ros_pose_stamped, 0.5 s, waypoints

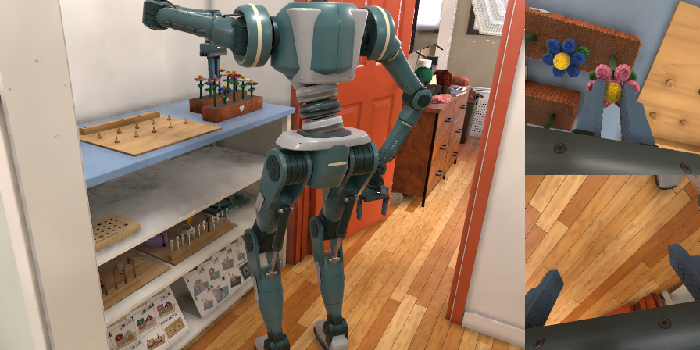R 106 -340 502, 0 0 -100, -1 100 0, 110. L 451 216 1041, 0 0 -100, -60 80 0, 17. Base. Camera -1227 674 1283, 87 -35 -36, -36 -93 1
right_pose: {position: {x: 0.1065, y: -0.3402, z: 0.5019}, orientation: {x: -0.005, y: 1.000, z: -0.002, w: 0.002}}
right_gripper: {position: 0.1100}
left_pose: {position: {x: 0.4514, y: 0.2162, z: 1.0406}, orientation: {x: 0.314, y: -0.949, z: 0.001, w: 0.001}}
left_gripper: {position: 0.0169}
base: {forward: 0.0000, left: 0.0000, turn_left: 0.000}

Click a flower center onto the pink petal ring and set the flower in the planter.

right_pose: {position: {x: 0.1065, y: -0.3400, z: 0.5018}, orientation: {x: -0.005, y: 1.000, z: -0.001, w: 0.002}}
left_pose: {position: {x: 0.4514, y: 0.2162, z: 1.0288}, orientation: {x: 0.314, y: -0.949, z: 0.000, w: 0.001}}
left_gripper: {position: 0.0002}
base: {forward: 0.0000, left: 0.0001, turn_left: 0.000}
